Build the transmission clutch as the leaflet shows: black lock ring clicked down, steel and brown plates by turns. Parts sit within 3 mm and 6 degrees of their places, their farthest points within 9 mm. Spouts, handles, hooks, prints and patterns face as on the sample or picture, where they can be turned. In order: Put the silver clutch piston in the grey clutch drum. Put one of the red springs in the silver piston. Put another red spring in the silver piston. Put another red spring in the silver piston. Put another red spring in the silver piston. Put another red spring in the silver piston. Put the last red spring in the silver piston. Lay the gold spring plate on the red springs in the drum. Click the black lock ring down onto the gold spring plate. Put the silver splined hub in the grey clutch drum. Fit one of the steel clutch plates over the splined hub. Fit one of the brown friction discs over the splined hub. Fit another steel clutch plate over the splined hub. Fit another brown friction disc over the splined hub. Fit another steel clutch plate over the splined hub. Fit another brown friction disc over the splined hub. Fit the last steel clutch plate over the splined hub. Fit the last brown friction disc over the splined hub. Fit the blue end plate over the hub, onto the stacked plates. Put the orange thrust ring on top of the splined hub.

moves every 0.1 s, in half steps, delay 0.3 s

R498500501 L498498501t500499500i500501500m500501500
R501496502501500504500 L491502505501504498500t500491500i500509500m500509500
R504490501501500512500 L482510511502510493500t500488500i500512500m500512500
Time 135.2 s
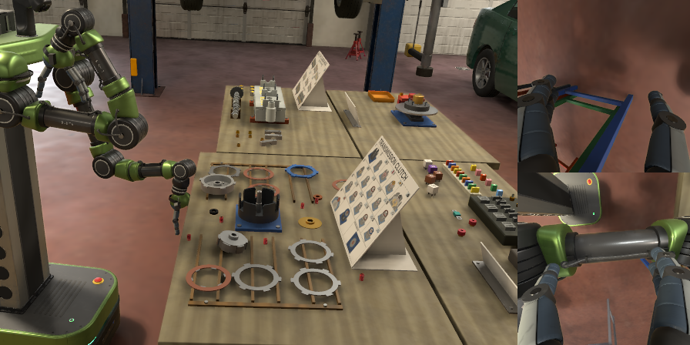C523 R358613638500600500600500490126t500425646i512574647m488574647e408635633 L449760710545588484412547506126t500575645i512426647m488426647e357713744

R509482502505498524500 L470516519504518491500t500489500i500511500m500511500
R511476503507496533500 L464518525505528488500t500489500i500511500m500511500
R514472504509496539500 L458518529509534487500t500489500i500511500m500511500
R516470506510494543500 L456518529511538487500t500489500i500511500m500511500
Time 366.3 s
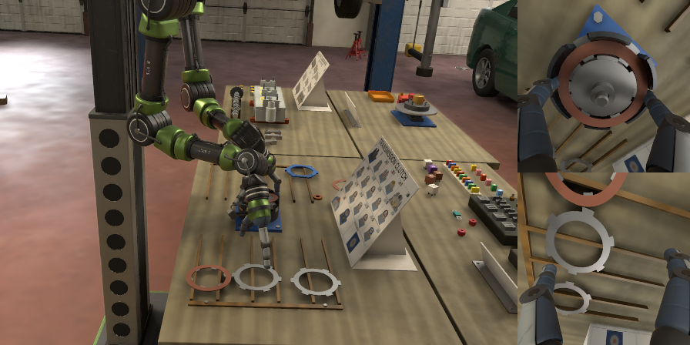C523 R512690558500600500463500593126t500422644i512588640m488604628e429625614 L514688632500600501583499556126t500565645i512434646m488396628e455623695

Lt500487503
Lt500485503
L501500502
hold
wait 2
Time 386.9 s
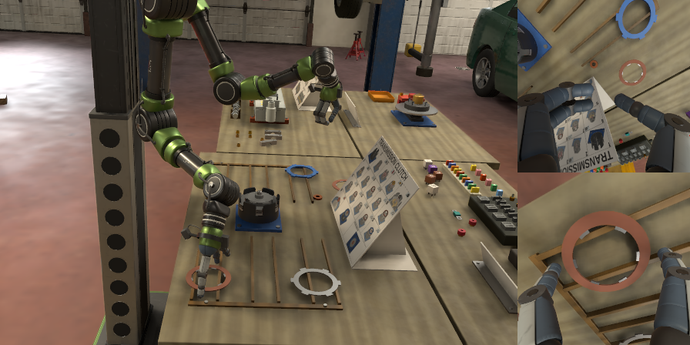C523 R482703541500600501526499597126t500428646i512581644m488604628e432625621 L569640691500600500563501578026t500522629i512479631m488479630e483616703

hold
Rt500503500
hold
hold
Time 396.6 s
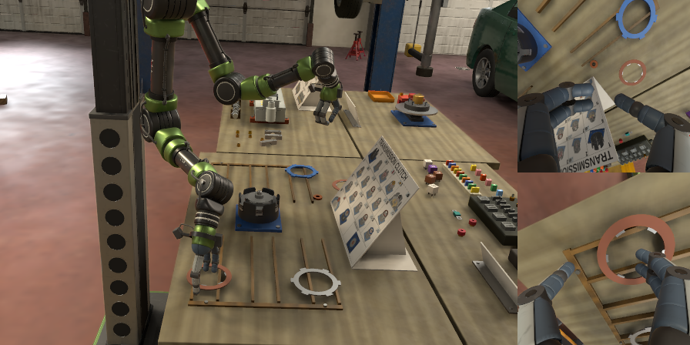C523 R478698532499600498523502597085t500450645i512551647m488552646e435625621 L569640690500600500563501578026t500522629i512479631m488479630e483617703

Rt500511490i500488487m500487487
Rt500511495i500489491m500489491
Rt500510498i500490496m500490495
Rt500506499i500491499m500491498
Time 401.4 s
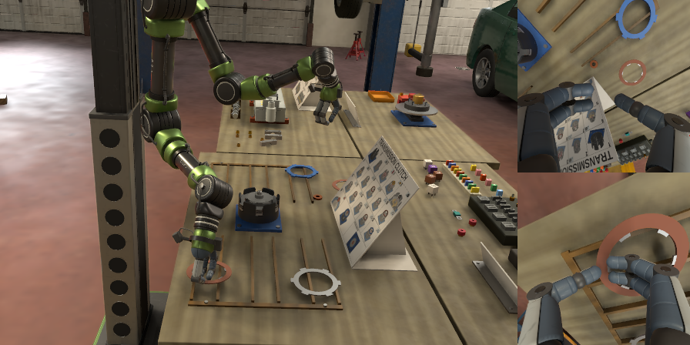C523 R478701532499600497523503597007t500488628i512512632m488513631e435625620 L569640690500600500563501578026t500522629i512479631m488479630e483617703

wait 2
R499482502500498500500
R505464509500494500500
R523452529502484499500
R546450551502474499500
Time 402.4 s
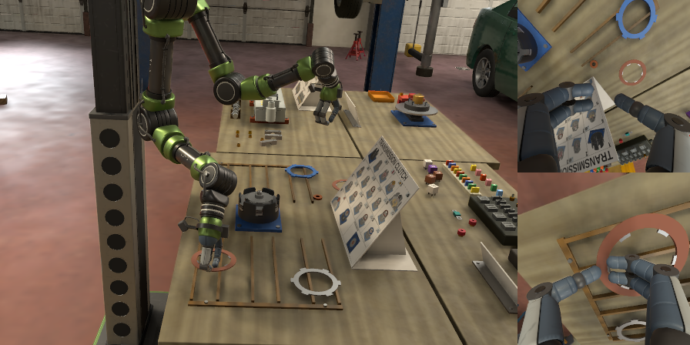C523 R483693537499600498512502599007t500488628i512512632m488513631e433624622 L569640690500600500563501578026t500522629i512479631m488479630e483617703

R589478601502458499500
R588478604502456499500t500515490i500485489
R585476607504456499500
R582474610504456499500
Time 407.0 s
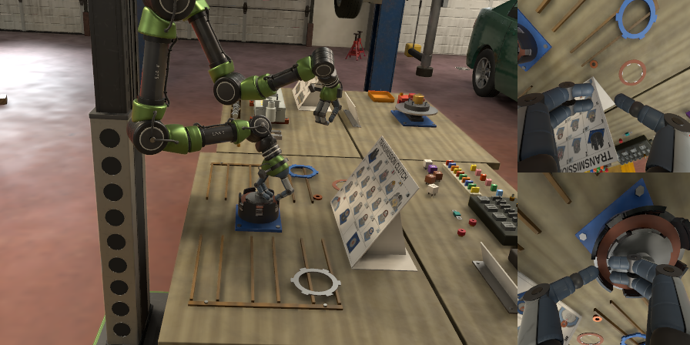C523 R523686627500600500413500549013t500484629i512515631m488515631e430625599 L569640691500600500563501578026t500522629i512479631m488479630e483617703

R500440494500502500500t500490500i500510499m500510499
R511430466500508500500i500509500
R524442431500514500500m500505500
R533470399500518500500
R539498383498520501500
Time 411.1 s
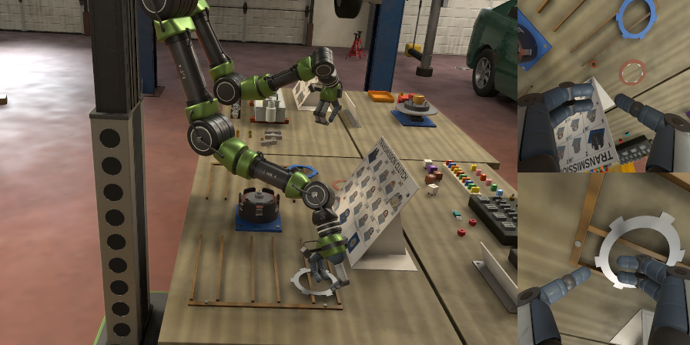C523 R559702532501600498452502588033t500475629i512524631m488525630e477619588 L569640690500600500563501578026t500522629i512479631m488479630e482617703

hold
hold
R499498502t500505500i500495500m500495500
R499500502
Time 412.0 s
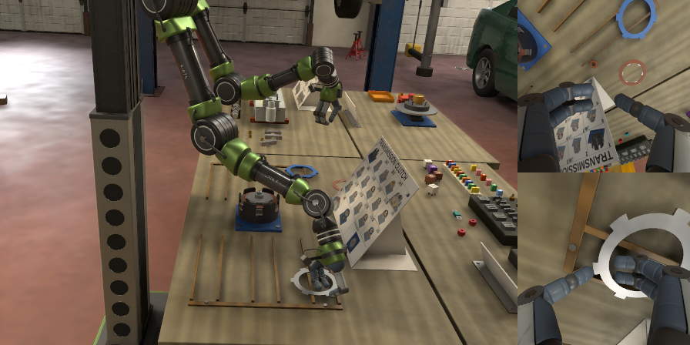C523 R559705533501600498452503587024t500479629i512520631m488520630e478619588 L569640690500600500563501578026t500522629i512479631m488479630e482617703

Rt500505500i500495500m500495500
Rt500505500i500500499m500501500
Rt500503499i500497498m500497499
Rt500509494i500491495m500492496
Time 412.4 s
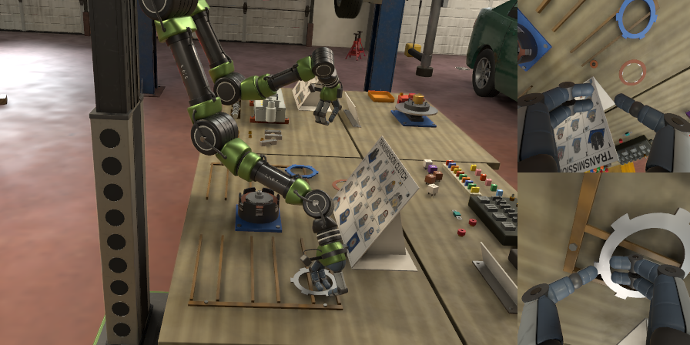C523 R559705532501600498452503587014t500485629i512515631m488516631e479619588 L569640690500600500563501578026t500522629i512479631m488479630e482617703

Rt500514489i500486492m500486492
Rt500516488i500484491m500485491
hold
R497498503m500485492
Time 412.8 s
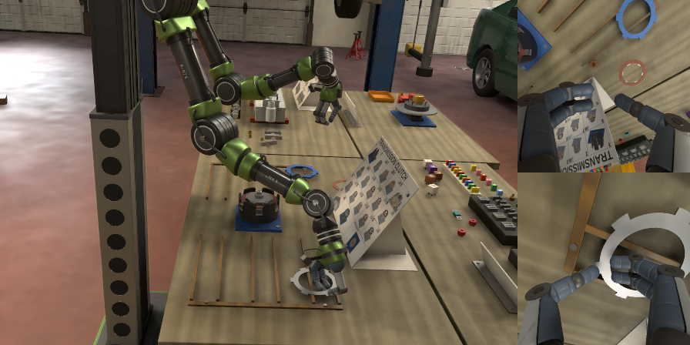C523 R559705532501600498452503587013t500485629i512516631m488516631e479619588 L569640690500600500563501578026t500522629i512479631m488479630e482617703

R497496503
hold
R498494501
hold
R498490501
R499488502
R499484502
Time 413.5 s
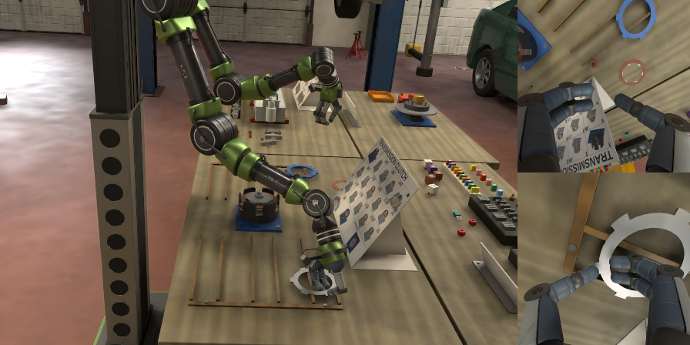C523 R559705533501600498452503587013t500485629i512516631m488516631e478619588 L570640690500600500563501578026t500522629i512479631m488479630e482617703

R499480502
R498478501
R498478501
R498484501
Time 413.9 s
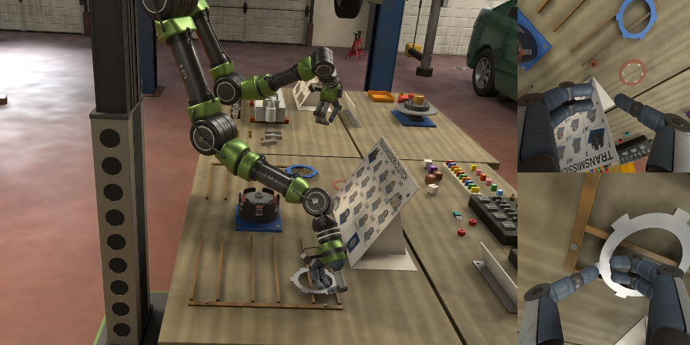C523 R559704533501600498452503587013t500485629i512516632m488516632e478619588 L569640690500600500563501578026t500522629i512479631m488479630e482617703

R499488502
hold
R499496502
hold
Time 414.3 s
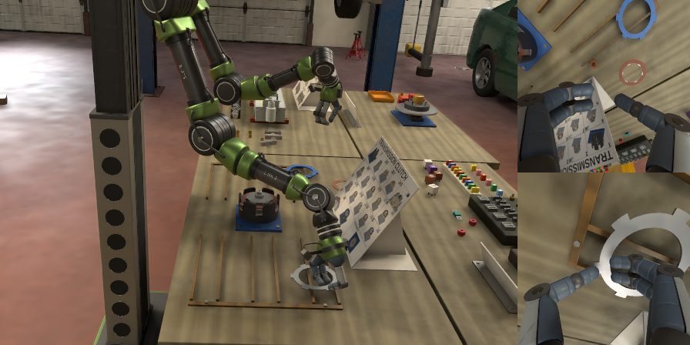C523 R559701532502600498452503587013t500485629i512516632m488516632e477620589 L569640690500600500563501578026t500522629i512479631m488479630e482617703

hold
R497478503500498500500
R494460508
R487446533500492500500
R475444565501488502500
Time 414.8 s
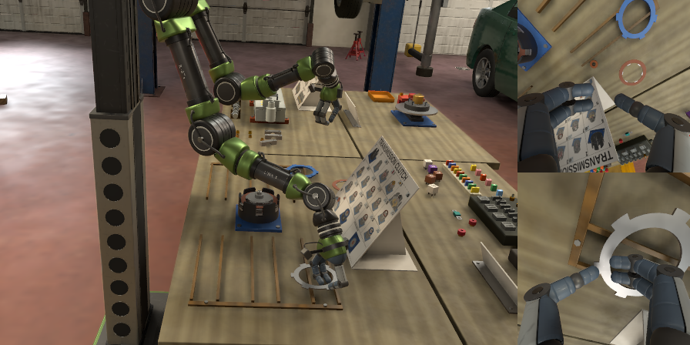C523 R559700532501600498452503587013t500486629i512516632m488516632e477620589 L570640690500600500563501578026t500522629i512479631m488479630e482617703

R466448597501482502500
R457456617502480501500t500516489m500484490
R453462626502480501500
R452468628502480501500
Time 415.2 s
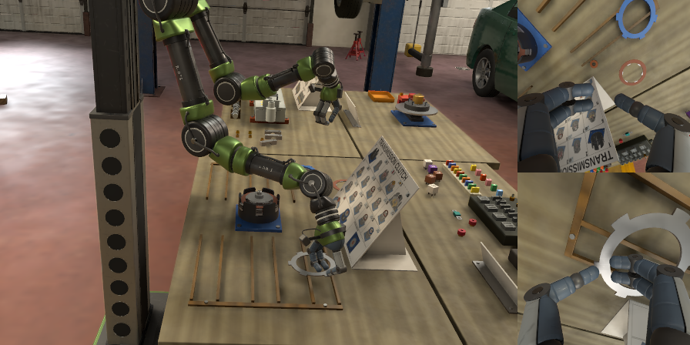C523 R557692539501600498447503585013t500486629i512516632m488516632e471622592 L570640690500600500563501578026t500522629i512479631m488479630e482617703

R452470630502478501500
R452472630502478501500
R452472630502478501500
R452472630502478501500
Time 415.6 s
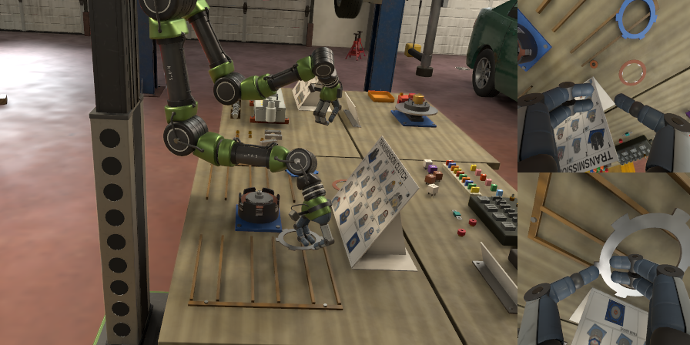C523 R549686560501600498437502578013t500486629i512516632m488516632e457626602 L569640691500600500563501578026t500522629i512479631m488479630e482617703

R452472630502480501500
R452472630502480501500
R452474630502480501500
R452474630502478501500
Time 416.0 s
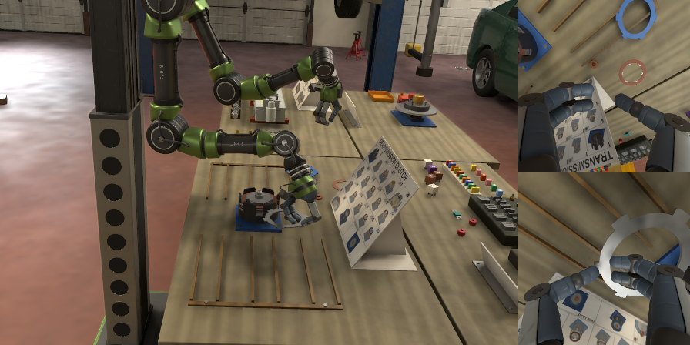C523 R541681582501600499428502569013t500486629i512516632m488516632e443627606 L569640691500600500563501578026t500522629i512479631m488479630e482617703

R452476630502478501500
R452480630502478501500
R456492621502480501500
R460506605502482501500
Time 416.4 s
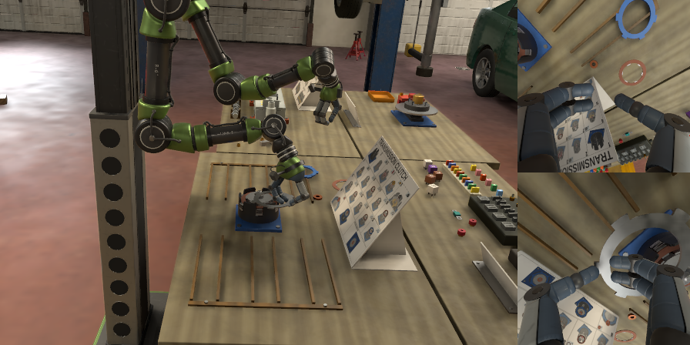C523 R533677604500600499420501560013t500486629i512516632m488516632e434626605 L569640691500600500563501578026t500522629i512479631m488479630e482617703

R473520574502486501500
R484526544
R493522521t500515490
R496512509502498499500
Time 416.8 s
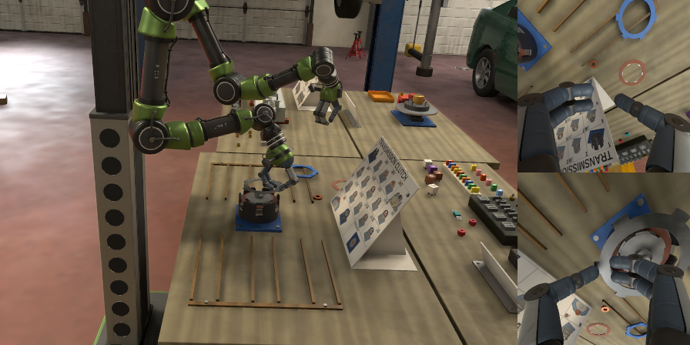C523 R526676624500600499413501550013t500486629i512516632m488516632e431625600 L569640691500600500563501578026t500522629i512479631m488479630e483617703

hold
hold
hold
hold
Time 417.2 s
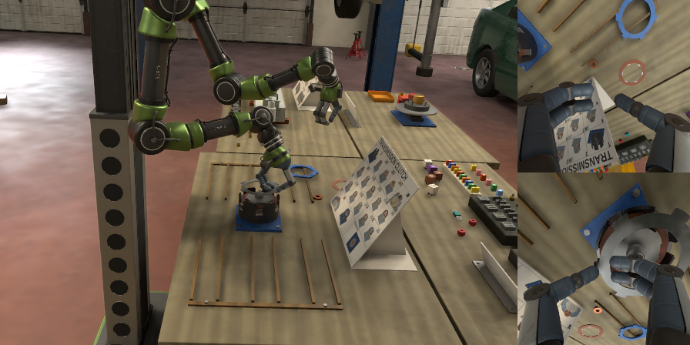C523 R524679628500600500412500547013t500485629i512516632m488516632e431625599 L570640691500600500563501578026t500522629i512479631m488479630e483617703

hold
hold
hold
R498500499
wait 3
R499508498
R499516496
R499520496500498500500
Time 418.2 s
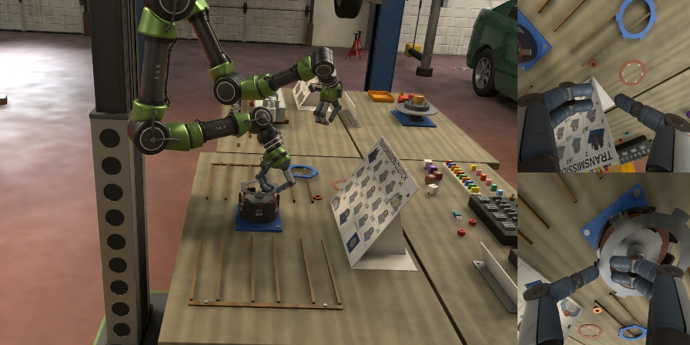C523 R524679628500600500412500547013t500485629i512516632m488516632e431625599 L569640691500600500563501578026t500522629i512479631m488479630e482617703

R499518498
R498518501
R498518501t500515491m500484489
R498518501
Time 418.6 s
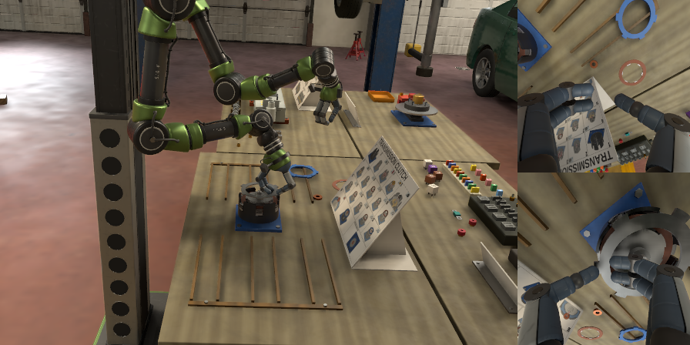C523 R525682627500600500412500547013t500485629i512516632m488516632e430625599 L569640691500600500563501578026t500522629i512479631m488479630e483617703

R498516501
hold
hold
R498500501
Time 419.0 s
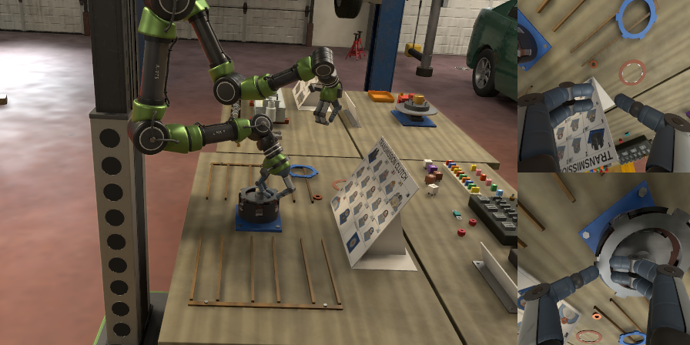C523 R525686627500600500411500546013t500485629i512515632m488516631e430625599 L569640691500600500563501578026t500522629i512479631m488479630e483617703

hold
hold
hold
hold
R497498503
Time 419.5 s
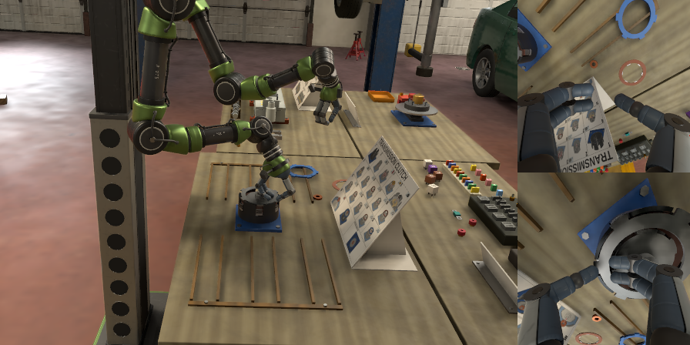C523 R525687627500600500411500546013t500485630i512515632m488515631e430625599 L569640691500600500563501578026t500522629i512479631m488479630e483617703

R497498503500502500500
R497498503
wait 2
Rt500513492i500488493m500488493
Rt500504498i500496498m500496498
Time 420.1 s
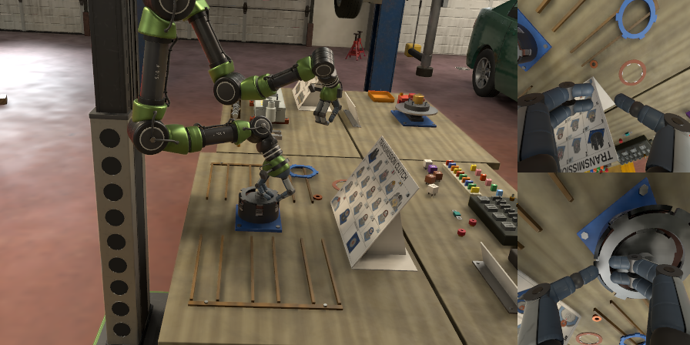C523 R524687627500600500412500547013t500485630i512515632m488515631e431625599 L569640691500600500563501578026t500522629i512479631m488479630e483617703

Rt500499500i500501500m500501500
Rt500498500i500502500m500502500
Rt500497500i500503500m500503500
Ri500503500m500502500
hold
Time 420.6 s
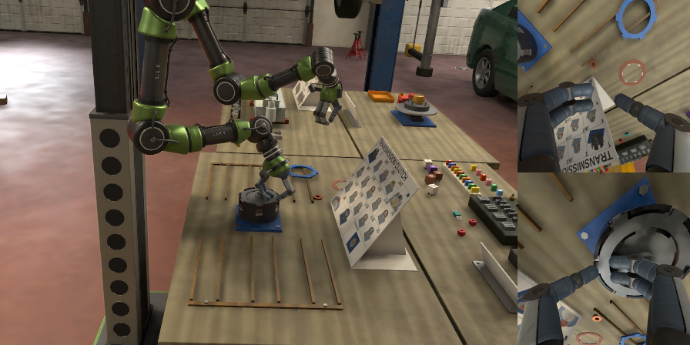C523 R524687627500600500412500547013t500485629i512515631m488515630e431625599 L569640691500600500563501578026t500522629i512479631m488479630e483617703

Ri500500499
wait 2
R498474501
R499446496
R508420479
R518410460
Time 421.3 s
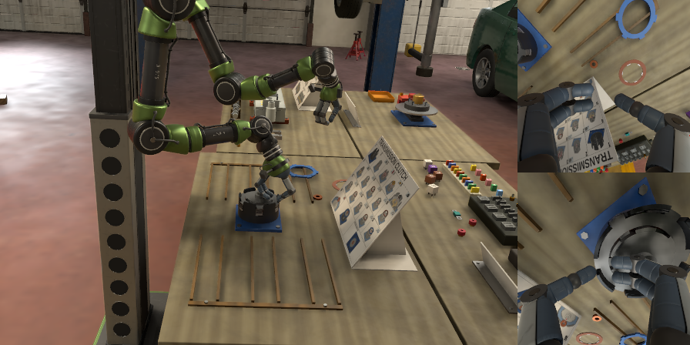C523 R524687627500600500412500547019t500482630i512517631m488518631e431625599 L569640691500600500563501578026t500522629i512479631m488479630e483617703

R527408442
R533410432
R537412427
R537416425
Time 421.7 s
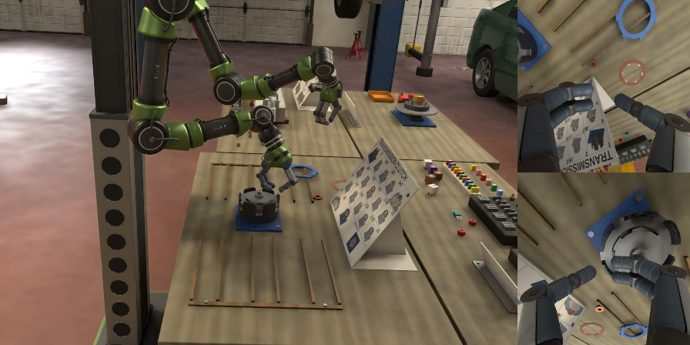C523 R526676624500600500412500547019t500482630i512517631m488518631e430625600 L569640691500600500563501578026t500522629i512479631m488479630e483617703

R534426432
R527436440498500501500
R520452455
R514466469
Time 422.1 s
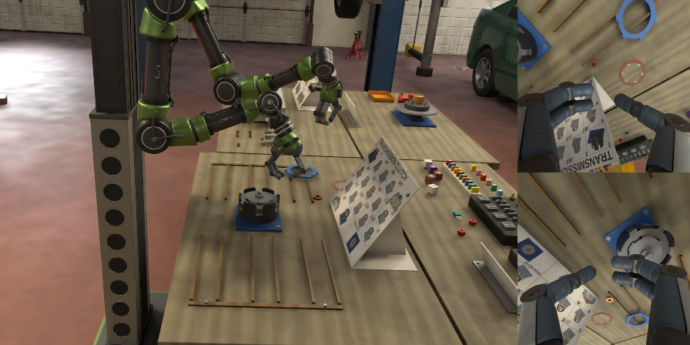C523 R533659611500600501412500547019t500482630i512517631m488518631e436626604 L570640691500600500563501578026t500522629i512479631m488479630e483617703

R508480483
hold
hold
hold
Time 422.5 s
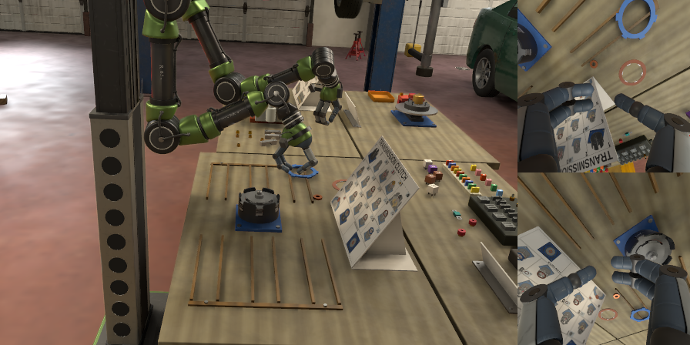C523 R537651603500600500412500547019t500482630i512517631m488518631e441627606 L570640691500600500563501578026t500522629i512479631m488479630e482617703

hold
B500496500
B500485500
B500471500
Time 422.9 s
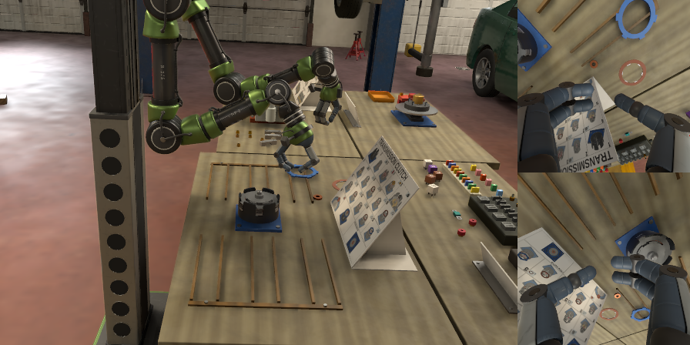C523 R537650603500600500412500547019t500482630i512517631m488518631e442627606 L569640691500600500563501578026t500522629i512479631m488479630e482617703

B499459500
R497502484 B499452500
B499451500
B499458500
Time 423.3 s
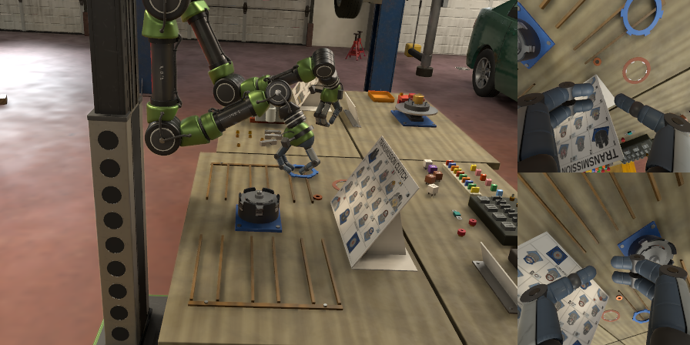C523 R537650593500600499412500547019t500482630i512517631m488518631e442627595 L570640681500600499563501578026t500522629i512479631m488479630e483616691

B499470500
B500486500
hold
hold
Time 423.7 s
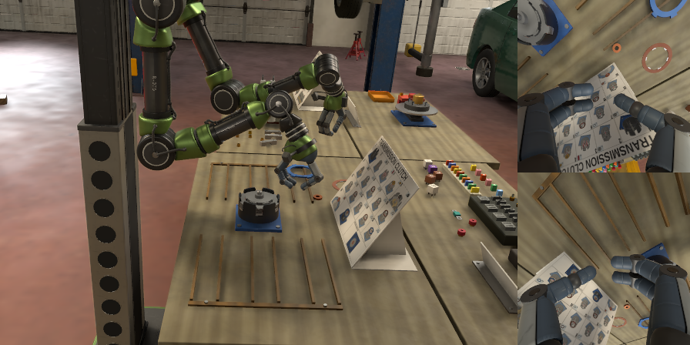C523 R537651572500600501412500547019t500482630i512517631m488518631e442627579 L570640660500600500563500578026t500522629i512479631m488479630e483617676

R497498505
hold
hold
hold
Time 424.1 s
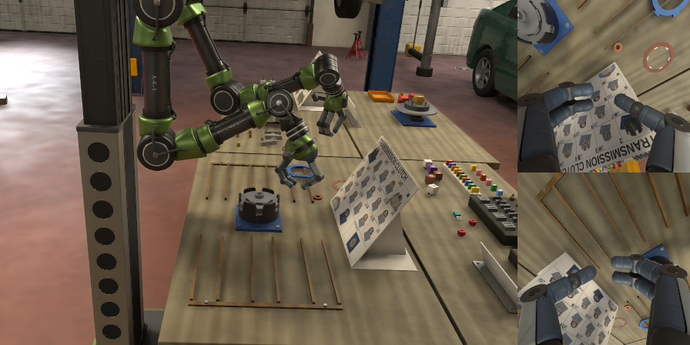C523 R538650574500600499412500547019t500482630i512517631m488518631e442627576 L570640663500600499562501578026t500522629i512479631m488479630e483617673

hold
hold
hold
hold
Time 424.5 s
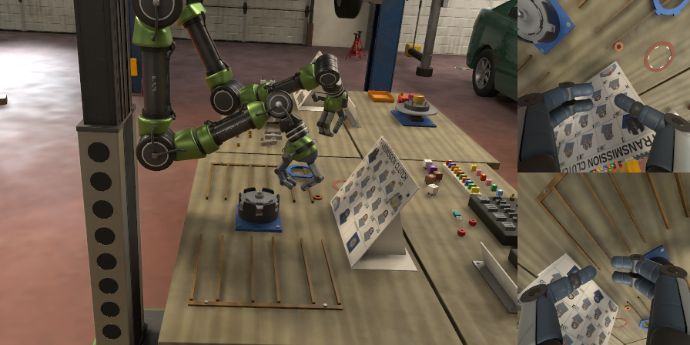C523 R537650572500600500412500547019t500482630i512517631m488518631e442627576 L570640660500600500563500578026t500522629i512479631m488479630e483617673

hold
hold
R498500499 L498500499
R498508501e502508499 L498506501e502508499
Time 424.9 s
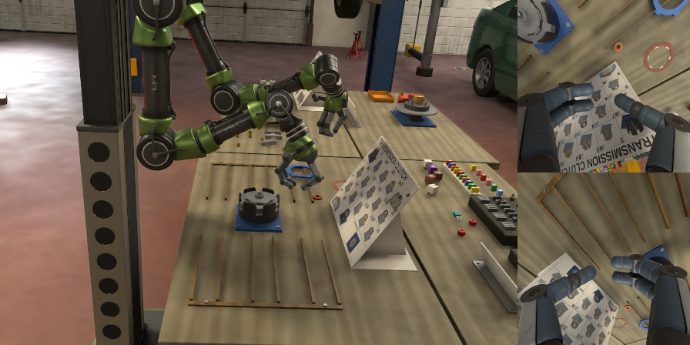C523 R537650573500600500412500547019t500482630i512517631m488518631e442627576 L570640661500600499563501578026t500522629i512479631m488479630e483617673

R498520501e502520499 L498520501e502520499
R499534502e502536501 L499534502e502536499
R498546501e502546499 L498548501e500546500
R498558501e498552501 L498560501e498552501
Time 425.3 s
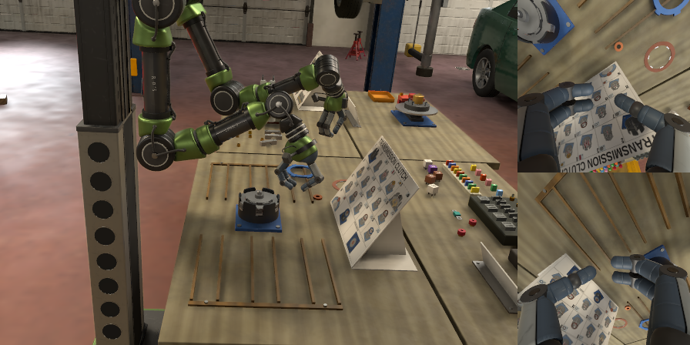C523 R537652572500600500412500547019t500482630i512517631m488518631e442628576 L570641661500600500563501578026t500522629i512479631m488479630e483618673

R498560501e498552501 L498560501e498554501
R498558501e500552500 L498556501e500552500
R496552501e502552499 L498552501e500552500
R496552501e502552499 L496552501e502552499
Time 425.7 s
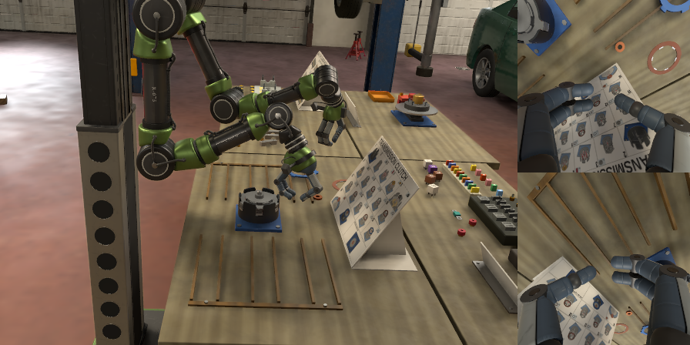C523 R537660573500600500412500547019t500482630i512517631m488518631e442634576 L570650661500600500563501578026t500522629i512479631m488479630e483624673

R498552501e502552499 L496552501e502552499
R498552501e502552499 L498550501e502552499
R498550501e502552499 L498550501e502552499
R498550501e502552499 L498550501e502552499
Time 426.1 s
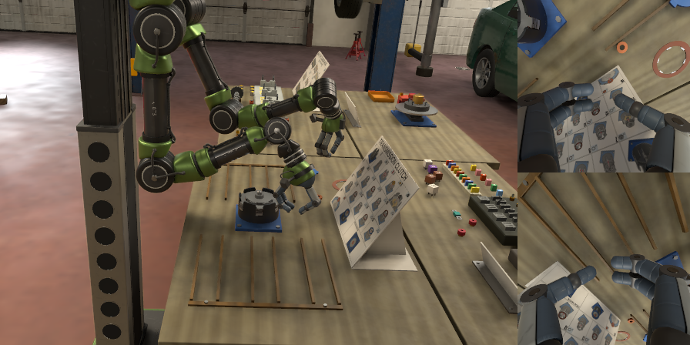C523 R537669573500600500412500547019t500482630i512517631m488518631e441643576 L570659661500600500563501578026t500522629i512479631m488479630e482633673

R498548501e504552501 L498548501e502550499
R498548501e504552501 L498548501e502550499
R498550501e502552499 L498550501e502550499
R498550501e502552499 L498550501e502550499
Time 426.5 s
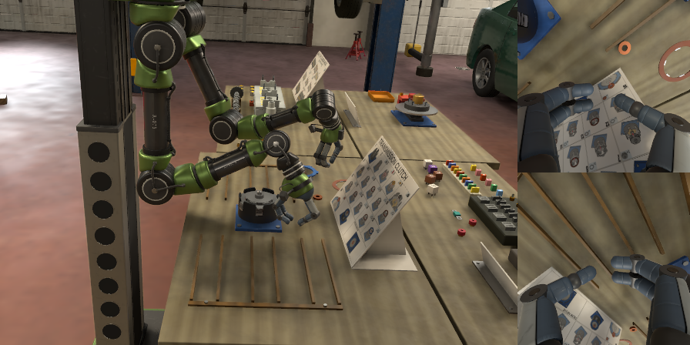C523 R537679573500600500412500547019t500482630i512517631m488518631e441652576 L570668661500600500563501578026t500522629i512479631m488479630e482642673

R498548501e504552501 L498548501e502550499
R498538501e506552500 L498538501e506550498
R498526501e508540500 L499526502e506538498
hold
